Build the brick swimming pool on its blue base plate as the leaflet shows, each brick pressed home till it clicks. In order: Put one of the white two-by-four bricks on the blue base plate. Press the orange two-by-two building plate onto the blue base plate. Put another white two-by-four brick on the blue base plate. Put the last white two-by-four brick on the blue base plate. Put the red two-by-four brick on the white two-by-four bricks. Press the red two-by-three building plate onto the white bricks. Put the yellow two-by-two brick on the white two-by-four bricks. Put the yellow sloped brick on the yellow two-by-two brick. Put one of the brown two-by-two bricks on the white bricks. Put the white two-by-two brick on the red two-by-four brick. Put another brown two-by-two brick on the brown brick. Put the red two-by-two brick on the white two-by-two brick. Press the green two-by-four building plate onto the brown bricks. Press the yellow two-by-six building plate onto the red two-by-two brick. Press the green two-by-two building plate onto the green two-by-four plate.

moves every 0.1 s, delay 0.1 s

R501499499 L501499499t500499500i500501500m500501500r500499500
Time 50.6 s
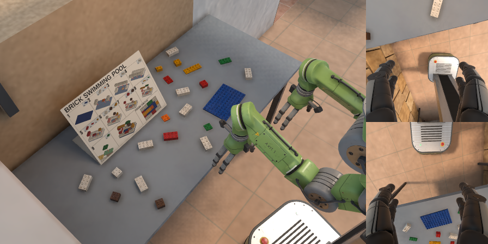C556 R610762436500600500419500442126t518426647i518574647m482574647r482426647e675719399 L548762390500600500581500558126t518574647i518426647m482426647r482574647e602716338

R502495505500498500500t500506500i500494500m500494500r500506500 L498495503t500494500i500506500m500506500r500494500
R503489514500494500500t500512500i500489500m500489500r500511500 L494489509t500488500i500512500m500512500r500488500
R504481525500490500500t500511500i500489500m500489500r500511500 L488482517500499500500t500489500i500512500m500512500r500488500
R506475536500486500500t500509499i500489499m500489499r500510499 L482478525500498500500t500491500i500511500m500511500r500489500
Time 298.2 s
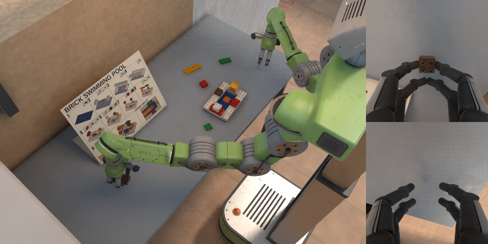C556 R606795549500600500530500595050t519467647i518533647m482533647r482467646e631747477 L445793390499600500467499406026t518520646i518479646m482494641r482506641e522740382

L540489546500504498500
L540492546501504499500
L540493546501503499500
L541495547500503498500e524501513
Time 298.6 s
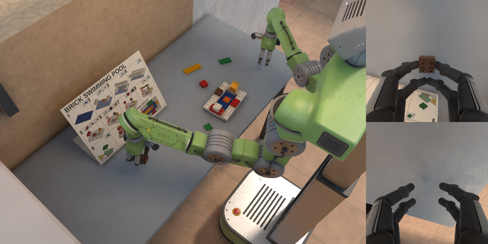C556 R606795549500600500530500595050t519467647i518533647m482533647r482467646e631747477 L462789410498600500462499407026t518520646i518479646m482494641r482506641e536741389

L541496547500504498500e522502513
L540497547501504499500e520502512
L540498546501503499500e518503512
L541498546500503499500
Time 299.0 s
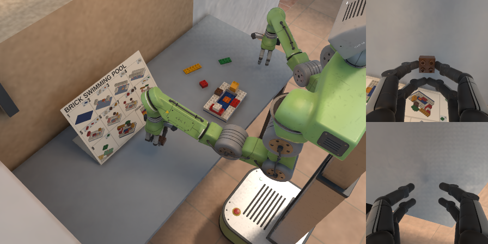C556 R606795549500600500530500595050t519467647i518533647m482533647r482467646e631747477 L480787431499600500458499409026t518520646i518479646m482494641r482506641e546742394

L541498547500503499500
L541499547501504499500
L540499546501504498500
L540499546501503499500
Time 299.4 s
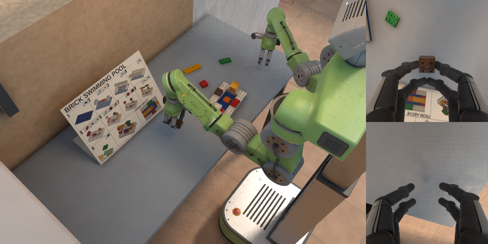C556 R606795549500600500530500595050t519467647i518533647m482533647r482467646e631748477 L497786451499600500453499412026t518520646i518479646m482494641r482506641e552740400

L540500547501503499500
L541501546500503499500
L540502546500504499500
L540504546501504499500
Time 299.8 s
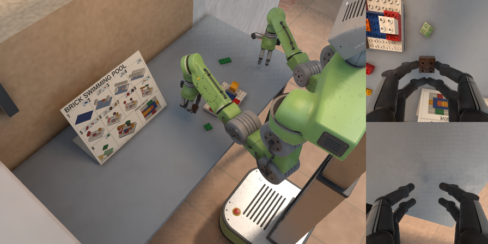C556 R606795549500600500530500595050t519467647i518533647m482533647r482467646e631748477 L515787472500600499448499414026t518520646i518479646m482494641r482506641e556738409

L540506545501503500500
L540508545501503500500
L538509544502503500500
L534509539502503500500
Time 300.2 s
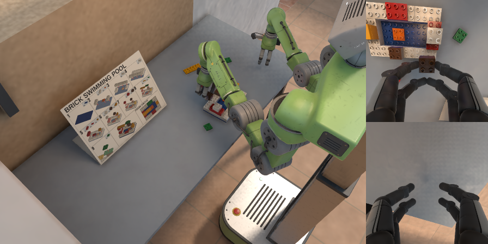C556 R606795549500600500530500595050t519467647i518533647m482533647r482467646e631748477 L532790492499600499445499417026t518520646i518479646m482494641r482506641e560737421

L528509531
L520507522501502499500
L513504514
L506502506
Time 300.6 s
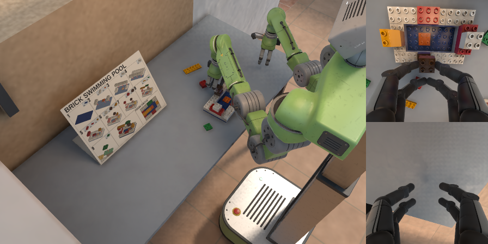C556 R606795549500600500530500595050t519467647i518533647m482533647r482467646e631748477 L542794503500600499442499418026t518520646i518479646m482494641r482506641e562735429

hold
hold
L499499499501500500500
L500500499t500481492i500528488m500510495r500490495
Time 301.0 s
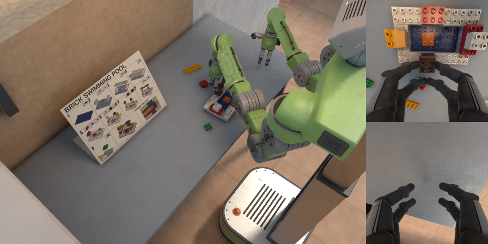C556 R606795549500600500530500595050t519467647i518533647m482533647r482467646e631747477 L542794504500600500442500418026t518520646i518479646m482494641r482506641e562736429

L499502498t500470485i500542476m500523485r500477486
L499503497t500465481i500548469m500530479r500471480
L499502497t500464479i500550467m500531478r500470478
Lr500470479
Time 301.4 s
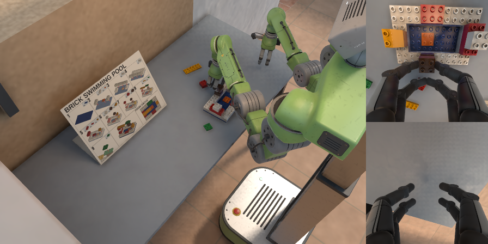C556 R606795549500600500530500595050t519467647i518533647m482533647r482467646e631747477 L542795503500600500442500419024t518519646i518479646m482495640r482505640e562737428

Lt500464480
Lt500465480
hold
hold
L500500498
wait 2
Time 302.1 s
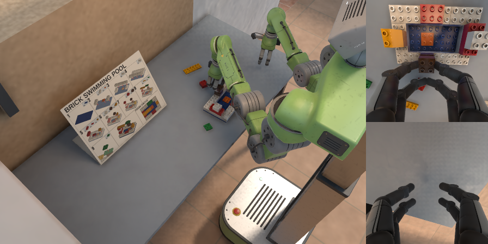C556 R606795549500600500530500595050t519467647i518533647m482533647r482467646e631747477 L542795503500600500442500418024t518519646i518479646m482495640r482505640e562737428

L500499498
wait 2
L500500499
L501501499
L501501499
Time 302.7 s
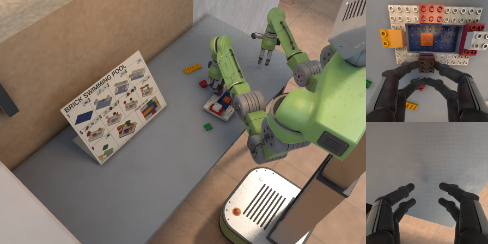C556 R606795549500600500530500595050t519467647i518533647m482533647r482467646e631747477 L542796503500600500442500418024t518519646i518479646m482495640r482505640e562737428

L500502499
L500504498
L500506498
L500508498
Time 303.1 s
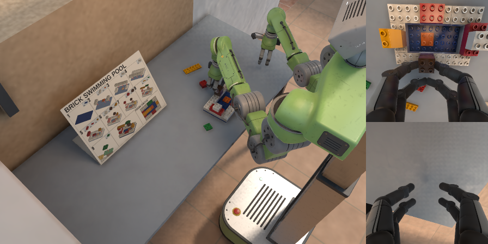C556 R606795549500600500530500595050t519467647i518533647m482533647r482467646e631747477 L542796503500600500442501418024t518519646i518479646m482495640r482505640e562737428

L500509498
L500507498
hold
hold
L500503498
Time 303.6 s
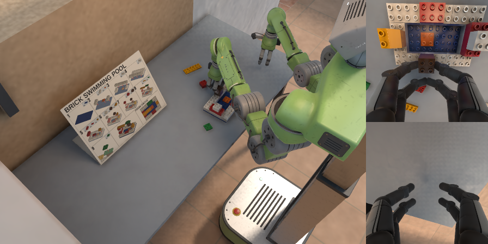C556 R606795549500600500530500595050t519467647i518533647m482533647r482467646e631748478 L542797503501600501442501418024t519519645i518479646m482495640r482505640e562738428

L501499498t500473487i500541479m500524485r500476485
L501499498t500490497i500516495m500509496r500491496
L500499498500500501500t500501500i500500501m500500501r500500501
Lt500501500i500499500m500499500r500501500
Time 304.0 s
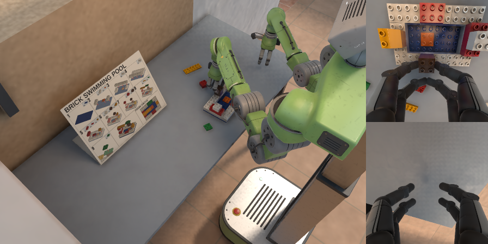C556 R606795549500600500530500595050t519467647i518533647m482533647r482467646e631748477 L542797503500600500442500418027t519520646i518477647m482494642r482506641e562737428

Lt500501499i500499499m500499499r500501499
Lt500502499i500499499m500499499r500501499
Lt500506500i500496500m500492501r500508501
Lt500507501i500495500m500485504r500515504
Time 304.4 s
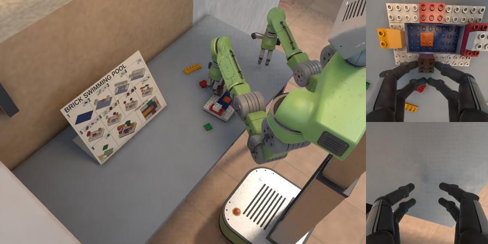C556 R606795549500600500530500595050t519467647i518533647m482533647r482467646e631747477 L542797503500600500442500418033t519523645i518475646m482491641r482509641e562737428

Lt500505501m500484504r500516504
Lt500501501i500499500m500487504r500513504
Li500501500
Lm500496501r500504501
